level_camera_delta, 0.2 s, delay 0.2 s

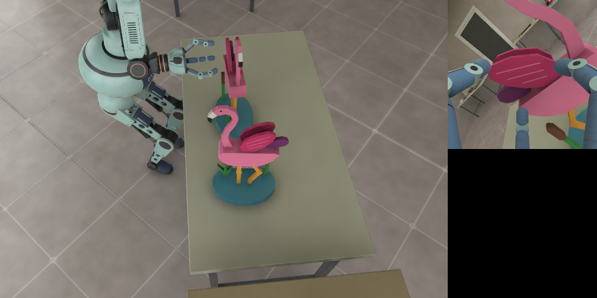R -52 871 943, 99 -1 14, 5 97 -25, 85, tips 0 -51 146, 44 25 146, -44 25 147. Base. Camera 1201, -1 84 54, 100 1 0

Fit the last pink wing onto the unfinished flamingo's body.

R482496497500500500501t500500500i500499500m500500500
